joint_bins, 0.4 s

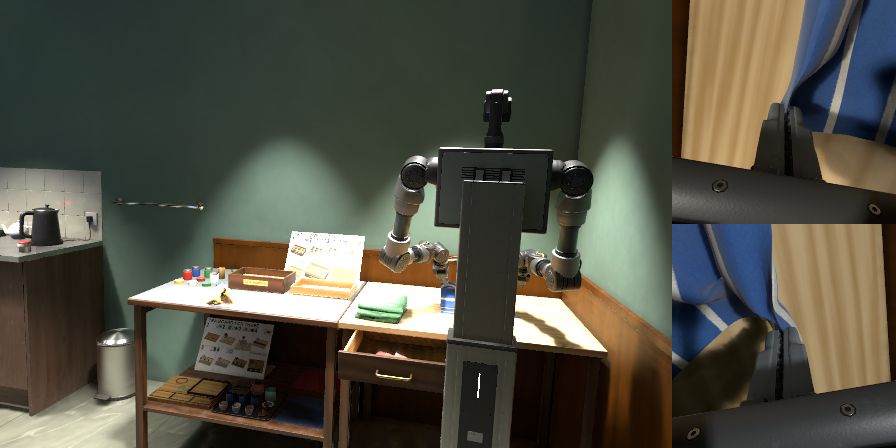R joints 13 4 -16 87 -12 -61 -64, 600 -148 908, 58 16 -80, 81 2 59, 2. L joints 17 15 -30 88 -21 -57 -38, 593 152 907, 59 -17 -79, -81 -2 -59, 3. Torso joints 939. Base. Camera -1644 58 1423, 95 28 -12, 28 -96 3

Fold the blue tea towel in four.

125 131 125 136 126 116 127 7 123 126 132 137 117 113 134 8 128 128 128 128
